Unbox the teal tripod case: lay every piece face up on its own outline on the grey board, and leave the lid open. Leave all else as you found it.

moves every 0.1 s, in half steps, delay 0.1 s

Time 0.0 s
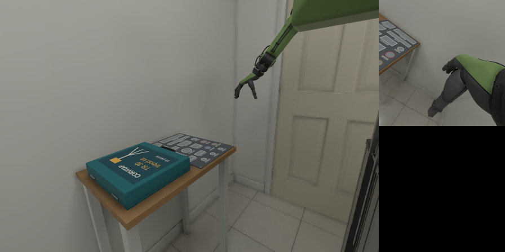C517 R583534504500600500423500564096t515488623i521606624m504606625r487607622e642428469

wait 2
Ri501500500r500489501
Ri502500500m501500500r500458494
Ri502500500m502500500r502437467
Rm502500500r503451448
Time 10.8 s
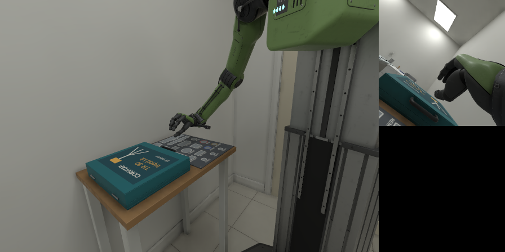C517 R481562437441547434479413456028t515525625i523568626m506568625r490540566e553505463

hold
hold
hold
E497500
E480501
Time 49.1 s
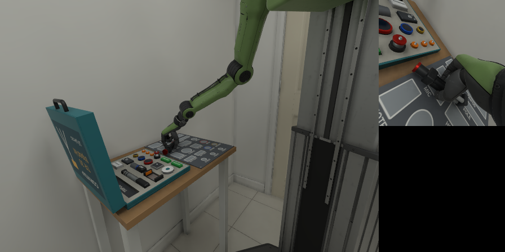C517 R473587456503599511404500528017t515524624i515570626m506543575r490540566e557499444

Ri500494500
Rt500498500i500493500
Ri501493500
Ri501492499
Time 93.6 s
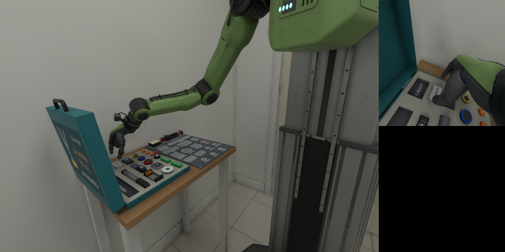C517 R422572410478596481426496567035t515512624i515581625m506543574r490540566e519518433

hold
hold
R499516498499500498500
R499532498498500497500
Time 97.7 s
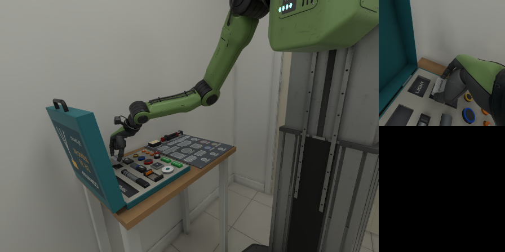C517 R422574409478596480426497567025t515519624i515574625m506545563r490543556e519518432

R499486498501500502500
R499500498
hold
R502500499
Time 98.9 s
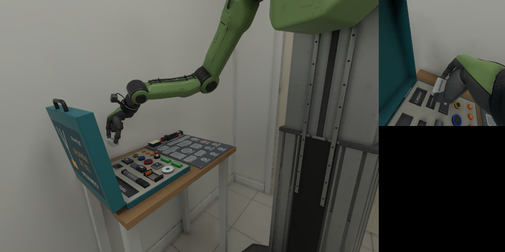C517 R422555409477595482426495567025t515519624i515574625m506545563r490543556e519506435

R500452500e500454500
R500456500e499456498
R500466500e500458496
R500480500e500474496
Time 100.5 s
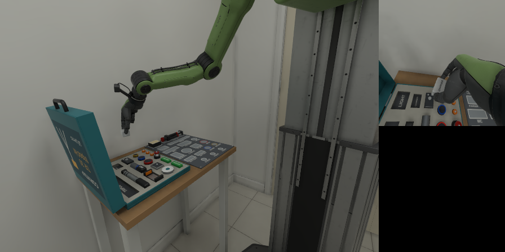C517 R432551422477596484452503588025t515519624i515574625m506545563r490543556e522492438

R534524543498538497500
R534524540500536496500
R534522540501536497500
R533522541502536499500
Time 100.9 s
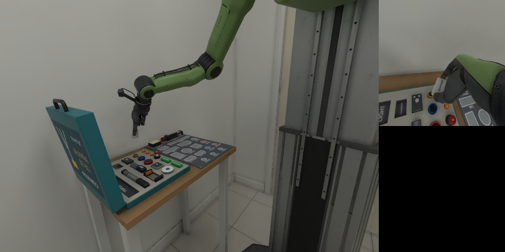C517 R439556431476596490477505597025t515519624i515574625m506545563r490543556e524492439

R533522541502536499500
R534524540503538498500
R533524538504538500500
R532522539504536500500
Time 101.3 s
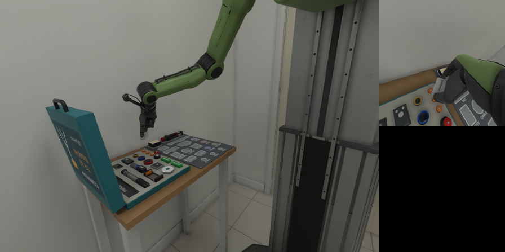C517 R446562440474597498505503600025t515519624i515574625m506545563r490543556e525492438

R532522539505536501500
R532522539505536501500
R533524538507536500500
R533524538507536500500
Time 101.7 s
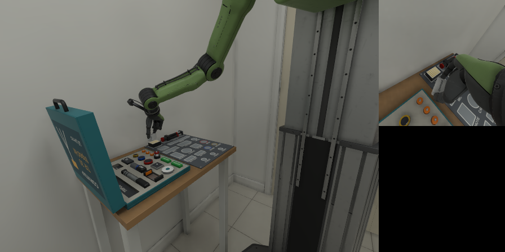C517 R453567449474596509531500595025t515519624i515574625m506545563r490543556e524493437

R532524539507536500500
R529526539508536502500
R526534533506536503500
R522540527504534502500
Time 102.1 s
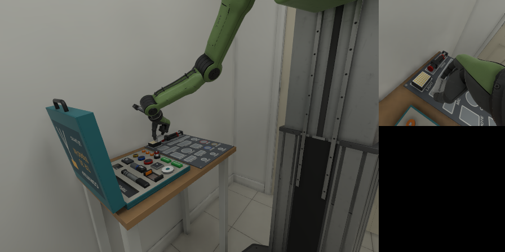C517 R459572458477595520555495584025t515519624i515574625m506545563r490543556e522494434

R512542514499524503500
R505540504496512505500
R503530501495504503500
R502518499
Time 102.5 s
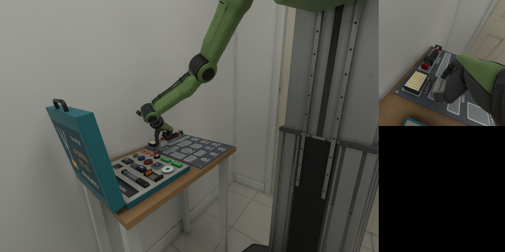C517 R462581460478595523567498574025t515519624i515574625m506545563r490543556e516494427

R500510500
R500508500498500501500t500513498i501487498
Rt500504499i500495499
Rt500499500i500501500
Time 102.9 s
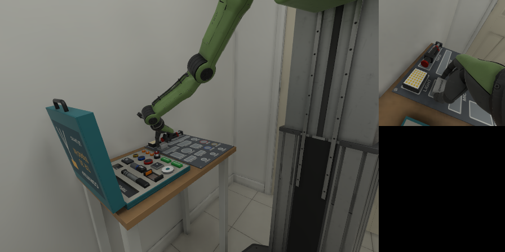C517 R462584460477595521567499574026t515519624i515575626m506545563r490543556e514494425

Rt500498500i500502500
Rt500497500i500503500
Rt500496500i500504500
Rt500496500i500504500m500499505r500499504
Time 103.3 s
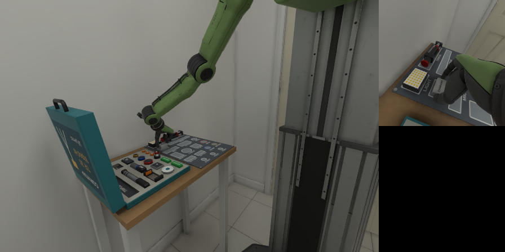C517 R462584460477595521567499574030t515516624i515578626m506545563r490543556e514494425

Rm500498507r500498506
Rm500499509r500498506
Rm500500506r500499505
Rm500501504r500500504
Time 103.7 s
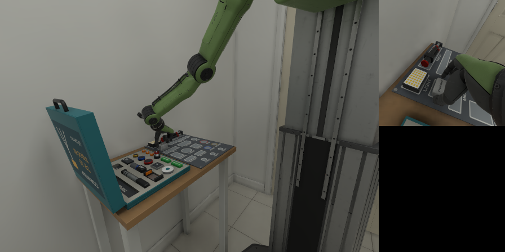C517 R462584460477595521567499574034t515512624i515581626m506543571r490540563e514494425

hold
hold
R500488500502500499500m500500501
R499478498505500497500
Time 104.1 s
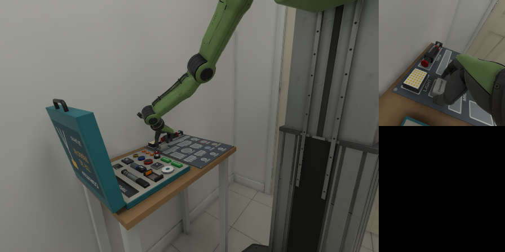C517 R462584460477595521567499574035t515512624i515581626m506544574r490540566e514494425

R499472498505500497500
R499476498505500497500
R500486500
hold
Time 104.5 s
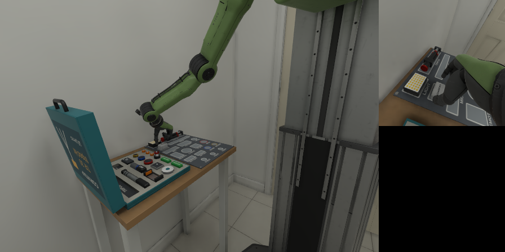C517 R462578460479595524567495574035t515512624i515581626m506543574r490540566e516494427

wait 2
Rt500499500i500502500m500500501
Rt500494501i502508501m499501512
Rt500486501i505515501m499514534
Rt501480499i506517499m499544546
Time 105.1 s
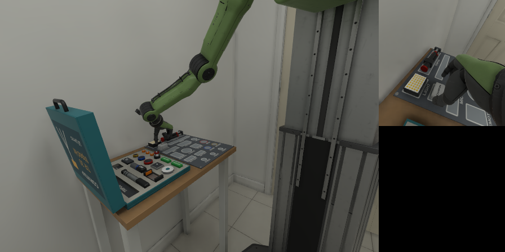C517 R462578461479595525567495574042t514508625i516587626m505543583r490540566e516494428

Rt501482498i504514498m501557535
Ri504510498m501546514
Rt500496499m501524502
hold
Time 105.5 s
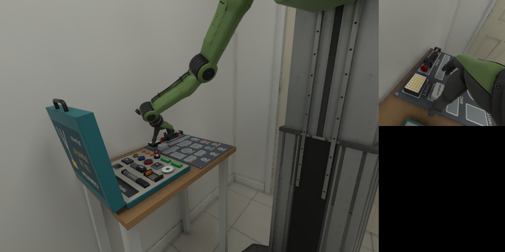C517 R462578461479595525567495574096t515488623i522605624m506601626r490540566e516494428

hold
R499484489501498495500t500508501i500492501m500490499
R498468476501496490500t500511501i500488501m500488499
R496468449498494488500t500513501i500487501m500489500
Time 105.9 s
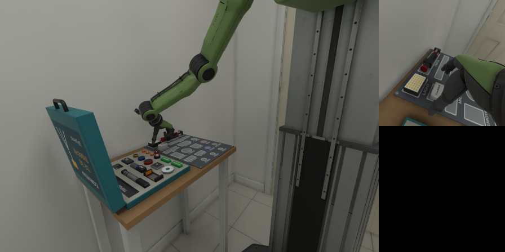C517 R462576459482595525566493575092t515493624i523600625m506600625r490540566e516494428

R495478427491492484500t500512500i501489500m500487500
R494488409485488481500t500512500i500489500m500488500
R492494401482486480500t500512500i500490500m500488500
R495500402481488483500t500512500i500489500m500488500
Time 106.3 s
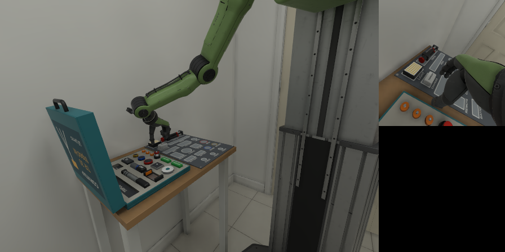C517 R461572443492598517560492580061t515508624i524585626m506584625r490540566e516496425

R493504412482490485500t500511500i500488500m500488500
R497510435485492490500t500509500i500495500m500495500
R498516460489494493500t500502500i500495500m500496500
R498512480t500503500
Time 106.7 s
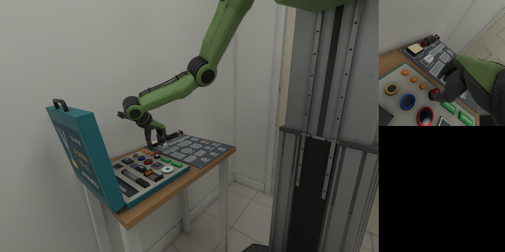C517 R461573426500600505553496585037t515521625i524574626m506573625r490540566e514498416

Rt500503499i500496499m500497499
Rt500502500i500499500m500499500
R500500500
R500502500
R500512500498500501500
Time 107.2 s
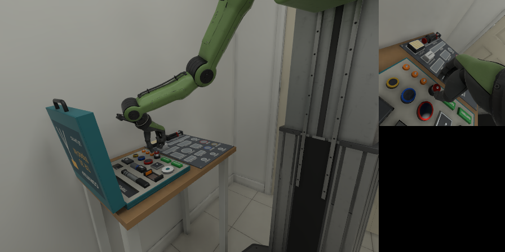C517 R460574425501600503553497585033t515523624i524571626m506571625r490540566e513498414

R498522501
R501524502497500499500
R501518502
R500512500498500501500
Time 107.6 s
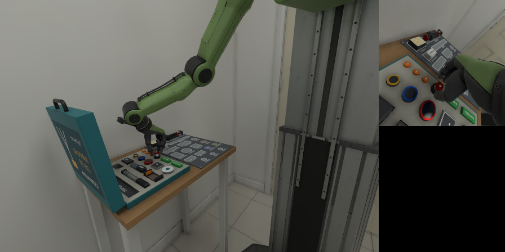C517 R460579425501600501553498585033t515523624i524571626m506571625r490540566e511497412

R500506500
R500504500
hold
Rt500505500i500494500m500495500
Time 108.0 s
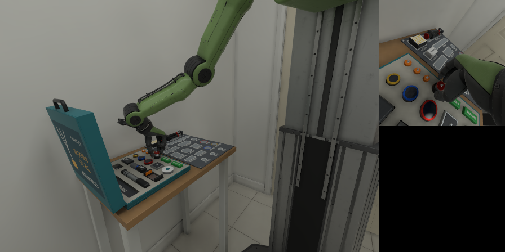C517 R460580425501600501553499585033t515523624i524571626m506571625r490540566e511497412

hold
Rt500505500i500493500m500495500
Rt500505500i500494500m500495500
Rt500504500i500494500m500495500
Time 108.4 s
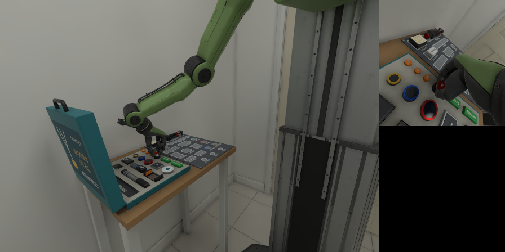C517 R460580425501600501553499585021t515528624i524564626m506565625r490540566e511497412

Rt499500500i500493500m500495500
Rt500504499i500497499m500499499
Rt501509497i499497498m500498498r500500498
Rt501515496i499497498m500497498r500500497
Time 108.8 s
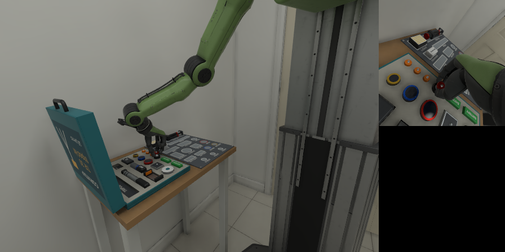C517 R460580425501600501553499585018t515528625i524560626m506563625r490540566e511497412

Rt501512496i499495498m500496498r500500497
Rt501511497i499494498m500494498r500500497
Rr500500497
Rr500500497
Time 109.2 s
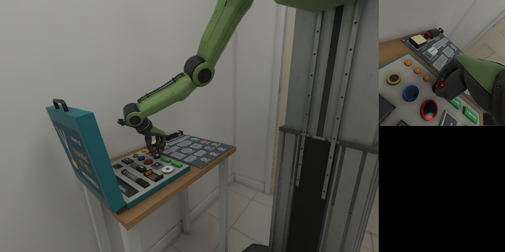C517 R460580425501600501553499585016t516531624i524560625m506563625r490541562e511497412

hold
Rr500501497
R500498500
R500494500
R500492500r500501498
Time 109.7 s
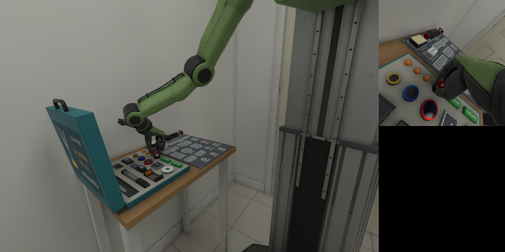C517 R460580425501600501553499585016t516531624i524560625m506563625r490541558e511497412

R500488500502500499500
R502480499
R500466500503498498500
R512462516506492499500
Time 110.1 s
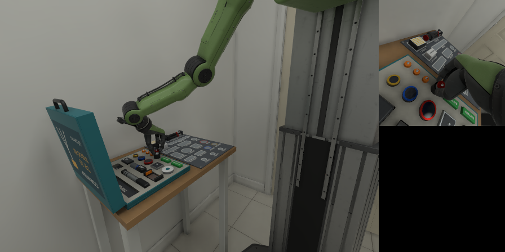C517 R460577425501600502553498585016t516531624i524560625m506563625r490542556e512497413

R532466544507480500500
R550478568508470502500
R559488584508466502500
R562496589508464502500
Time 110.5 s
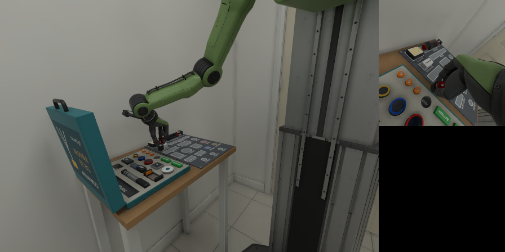C517 R466571433500600507541494591015t516531624i524560625m506563625r490542556e522498424

R565500590508462502500
R565500590508462502500
R566500591505462501500
R564500592503464501500
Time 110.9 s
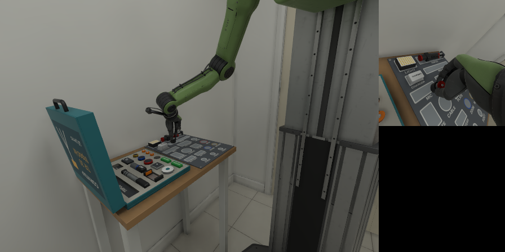C517 R479570452496599512515488598015t516531624i524560625m506563625r490542556e539492444

R564500592502464499500
R565500594499466498500
R565500594495466496500
R560506588492468493500
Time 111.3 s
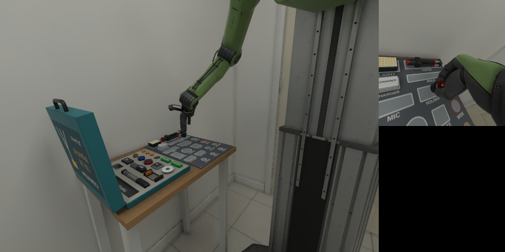C517 R493570472493599512489487599015t516531624i524560625m506563625r490542556e550477462

R552516579490472490500
R537530557491480492500
R519540529493490495500
R503538505494498497500
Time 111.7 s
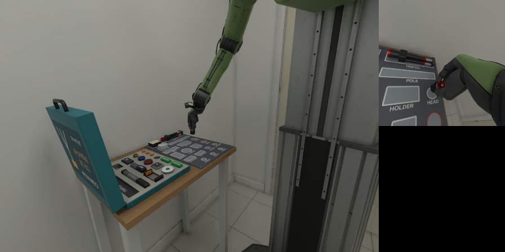C517 R504574488497600504468495595015t516531624i524560625m506563625r490542556e554466469

R499526498
R499514498
R499508498
R500504500t500505499i499498500m500497499
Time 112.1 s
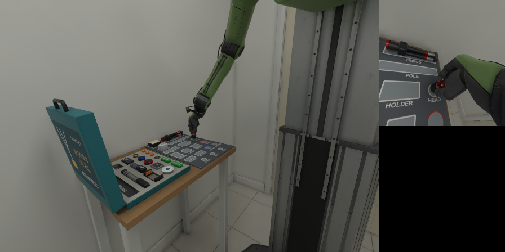C517 R504580489498600501467498594015t516531624i524560625m506563625r490542556e554471466

Rt500501500i500499500m500499500
Rt500499500i500501500m500502500
R499500498t500498500i500503500m500503500
Rt500497500i500504500m500504500
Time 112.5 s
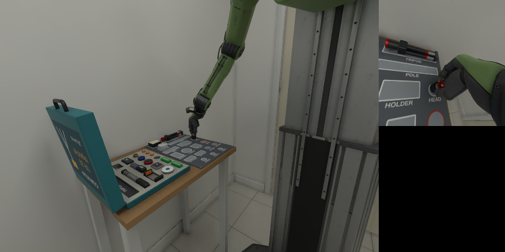C517 R504581489498600501467498595018t516529624i524560626m506564625r490542556e554472465

Rt500495500i500508500m500505500r500499502
Rt500496500r500499505
Rr500499505
Rr500499506
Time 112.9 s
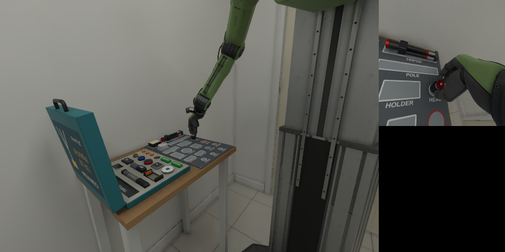C517 R504581489498600501468498595029t516525624i524568626m506569625r490541558e554472465

Rr500499505
Rr500499504
Rt499500500
Rr500500501
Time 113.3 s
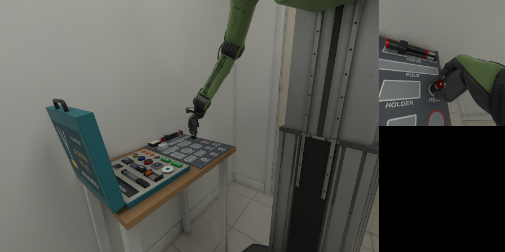C517 R504581489498600501468498595031t515524624i524569626m506570625r490540565e554472465

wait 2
R500480500500496500500
R499462498502490499500
R494464490498480497500
R490478478494470494500
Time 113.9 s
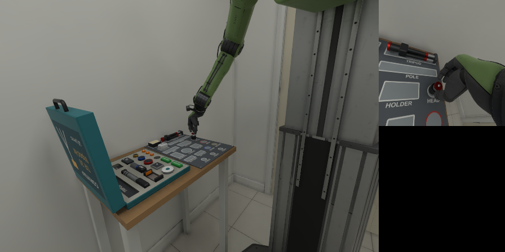C517 R504577489499600502464498593031t515524624i524569626m506570625r490540566e554468468

R488488475492466491500
R486494476494464490500
R483496475493464492500
R485498474493464492500
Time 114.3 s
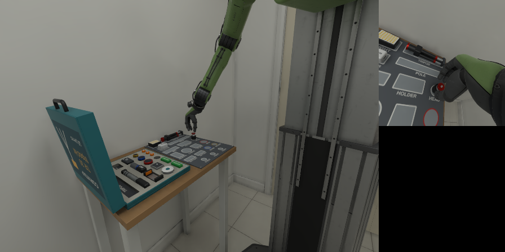C517 R501574484504600498444504582031t515524624i524569626m506570625r490540566e552462471

R488498475493464492500
R485498474494464494500
R485498474494464497500
R485500474494464497500
